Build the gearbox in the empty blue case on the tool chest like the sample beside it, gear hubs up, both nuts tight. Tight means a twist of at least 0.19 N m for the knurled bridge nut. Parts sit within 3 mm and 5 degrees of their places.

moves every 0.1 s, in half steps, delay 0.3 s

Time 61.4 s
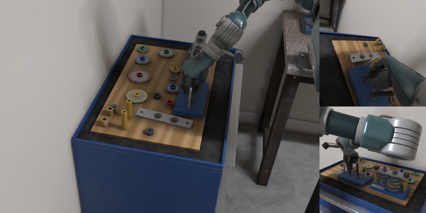C539 R533690507495600500408496461004t515536624i524553625m506556626r490542559l478540554e600629587

R500496498t500499500i500502500
R500476498t500494500i500509500m500507500r500500502l500500502
R500452498t500495500m500507499r500499505l501499503
R500426496t500497500m500505499l501498503e499458510
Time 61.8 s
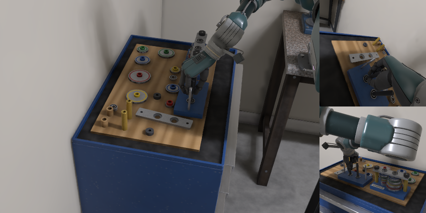C539 R533690507495600500408495462008t515534624i524555625m506558626r490542559l478540554e600629587

R496414494i500502500m500501500r500498503l501499503e492454505
R461436483500500498500t500498500i500503500m500502500r500500502l500500502
R422474469r500500502
R395504459500500496500l500500501
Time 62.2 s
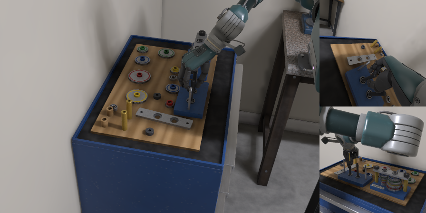C539 R533684507495600500408495462020t515529624i524563625m506564625r490541562l479539556e600624587

R389518456l500500501
R391522458500500498500
R394524461e422510440
R396524461500500498500
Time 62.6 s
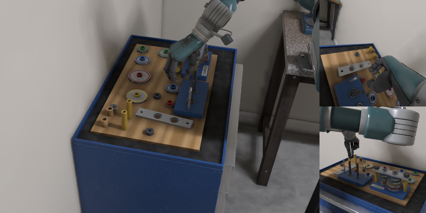C539 R519674502497600500408497462025t515527624i524567625m506566625r490541565l479539559e587622582

R400522461
R418518468
R441514478
R471508488
